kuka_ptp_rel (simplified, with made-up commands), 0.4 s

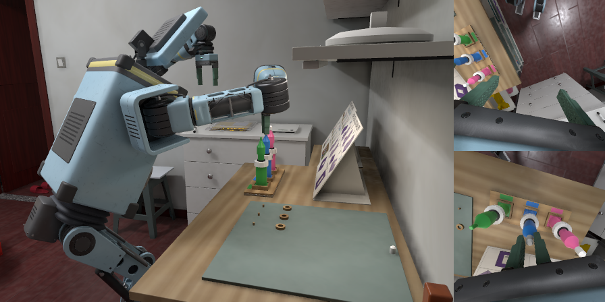R joints 130 35 -89 90 98 -97 83, 552 -181 217, 0 0 -100, 45 89 0, 18. L joints 146 24 -77 84 113 -115 68, 484 120 403, 0 0 -100, 0 100 0, 110. Torso joints 361. Base. Camera -384 -1179 476, 58 78 -24, 80 -60 -3

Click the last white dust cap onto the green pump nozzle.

R: PTP_REL {A1 0.89, A2 0.37, A3 0.63, A4 0.00, A5 0.72, A6 -1.17, A7 -0.17}
R: GRIP(27.6)
L: PTP_REL {A1 0.02, A2 0.01, A3 0.02, A4 0.06, A5 0.02, A6 0.00, A7 0.06}
